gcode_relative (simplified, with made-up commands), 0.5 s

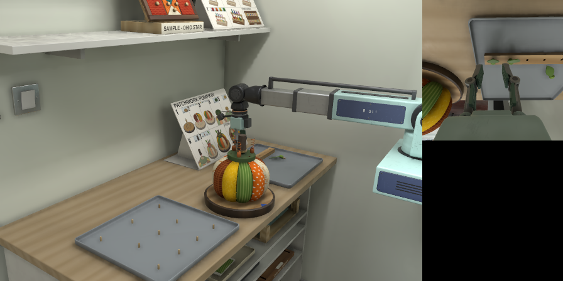R 715 65 99, -7 0 -100, 3 -100 0, 39. Base. Camera -81 1462 661, 53 -79 -32, -82 -56 2

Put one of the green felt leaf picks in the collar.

G91 G1 X-2.7 Y-1.3 Z-33.0 A-0.2 B-1.1 C-2.0 S36.0
